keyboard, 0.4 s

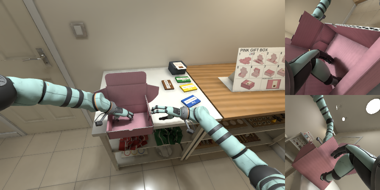R 79 472 361, -77 60 19, -62 -79 -1, 60, tips 13 3 104, 18 74 105, 3 76 105. L -97 536 378, -1 98 18, -99 2 -15, 57, tips 10 -7 104, 17 -76 105, 3 -76 105. Base. Head -8 38. Camera 1411, 1 68 73, 100 -1 0

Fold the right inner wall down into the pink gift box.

R> a40 f7 w15 i2 e6 l8 z2 index 0 1 -1 L> z5
